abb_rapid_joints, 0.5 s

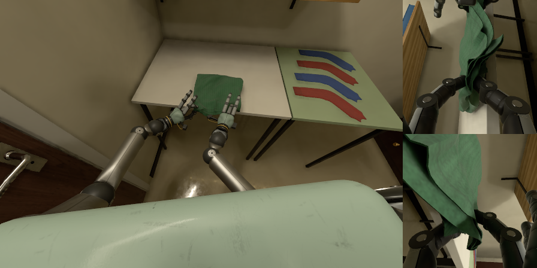R joints 1 1 -32 92 62 -7 -3, 616 -226 783, 87 -49 -9, 9 -2 100, 0, tips 0 -11 145, 23 78 145, 0 7 148, -23 78 145. L joints 20 18 -28 77 -38 14 21, 630 -31 783, 48 -88 -6, -9 2 -100, 3, tips 0 11 146, 23 -103 129, 0 -9 148, -23 -103 129. Torso joints 652. Base. Head -6 59. Camera 121 -7 1363, 51 -6 -86, -11 -99 0
T_ROB_R: MoveAbsJ [1.2,1.0,-32.2,91.9,61.6,-7.3,-2.5], vmax, fine, tool0;
T_ROB_R: g_MoveTo 0.4;
T_ROB_R: Set_thumb [0.0,-10.7,145.2];
T_ROB_R: Set_index [23.0,77.9,145.5];
T_ROB_R: Set_middle [0.0,7.5,147.8];
T_ROB_R: Set_ring [-23.0,78.0,145.2];
T_ROB_L: MoveAbsJ [20.2,17.5,-28.0,76.6,-37.8,13.7,21.1], vmax, fine, tool0;
T_ROB_L: g_MoveTo 3.1;
T_ROB_L: Set_thumb [0.0,11.5,146.4];
T_ROB_L: Set_index [23.0,-102.8,128.9];
T_ROB_L: Set_middle [0.0,-9.3,148.5];
T_ROB_L: Set_ring [-23.0,-102.7,128.9];
Set_torso [651.7];
Set_base [0.0,0.0,0.0];
Set_head [-6.3,58.8];

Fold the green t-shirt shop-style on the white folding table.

T_ROB_R: g_MoveTo 0.0;
T_ROB_R: Set_thumb [0.0,23.1,123.0];
T_ROB_R: Set_index [23.0,77.8,145.5];
T_ROB_R: Set_middle [0.0,-41.3,106.6];
T_ROB_R: Set_ring [-23.0,78.3,144.9];
T_ROB_L: MoveAbsJ [19.7,18.1,-27.4,78.8,-38.1,12.5,22.2], vmax, fine, tool0;
T_ROB_L: g_MoveTo 0.0;
T_ROB_L: Set_thumb [0.0,-24.8,122.6];
T_ROB_L: Set_index [23.0,-94.6,136.0];
T_ROB_L: Set_middle [0.0,40.7,107.3];
T_ROB_L: Set_ring [-23.0,-94.4,135.8];
Set_base [-0.2,-0.1,0.0];
